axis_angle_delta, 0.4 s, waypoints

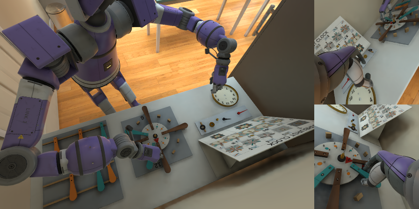R 452 -149 35, 0 0 -100, 83 56 0, 28, tips 15 25 124, 24 68 125, 7 68 125, -10 42 60. L 476 317 119, 0 0 -100, -59 81 0, 21, tips 17 -21 107, 17 -72 108, 6 -43 74, -10 -40 66. Base. Camera 540 -245 785, -29 38 -88, 76 65 3

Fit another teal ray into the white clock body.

right position: -0.8 -1.4 2.0; gripper: 2.9; thumb: 0.0 0.0 0.0; index: 0.0 0.1 0.0; middle: 0.0 0.0 0.0; ring: 0.0 -0.1 0.6
left position: 0.0 -0.1 -0.1; rotation: 0.10 -0.14 -0.99 0.7; gripper: 2.2; thumb: 0.0 0.1 0.0; index: 0.0 0.0 0.0; middle: 0.0 0.0 0.0; ring: 0.0 0.0 -0.1
base: 0.0 0.0 0.0
